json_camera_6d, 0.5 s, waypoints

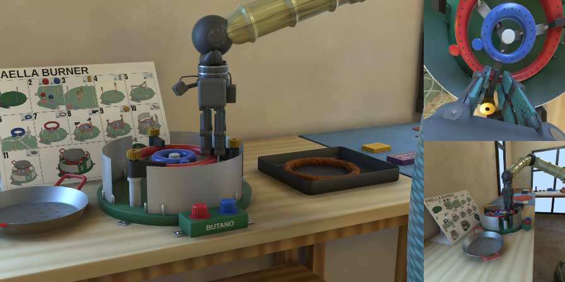R 3 8 1256, 1 97 24, 8 -24 97, 26. Base. Camera 406, 0 -97 -24
{"arm": {"position": [0.003, 0.008, 1.256], "rotation": [-0.997, -0.014, 0.077, 0.078, -0.239, 0.968], "gripper": 0.026}, "base": [0.000, 0.000, 0.000]}

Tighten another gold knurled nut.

{"arm": {"position": [0.012, 0.000, 1.253], "rotation": [-0.997, -0.015, 0.076, 0.077, -0.238, 0.968], "gripper": 0.031}, "base": [0.000, 0.000, 0.000]}
